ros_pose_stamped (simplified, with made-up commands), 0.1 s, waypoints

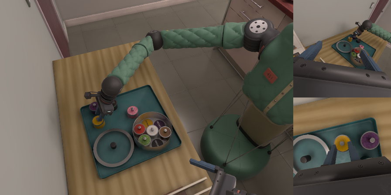R 930 -304 80, 45 -4 -89, -7 -100 1, 32. L 791 176 340, 52 -79 -33, -84 -54 -3, 110. Camera 950 249 950, -26 -51 -82, -89 46 -1
right_pose: {position: {x: 0.9298, y: -0.3040, z: 0.0804}, orientation: {x: 0.972, y: -0.034, z: 0.233, w: 0.011}}
right_gripper: {position: 0.0324}
left_pose: {position: {x: 0.7911, y: 0.1759, z: 0.3403}, orientation: {x: 0.709, y: -0.399, z: 0.515, w: 0.268}}
left_gripper: {position: 0.1100}

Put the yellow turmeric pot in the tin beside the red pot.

right_pose: {position: {x: 0.9391, y: -0.3038, z: 0.0626}, orientation: {x: 0.972, y: -0.034, z: 0.233, w: 0.011}}
left_pose: {position: {x: 0.7915, y: 0.1754, z: 0.3401}, orientation: {x: 0.709, y: -0.400, z: 0.515, w: 0.268}}
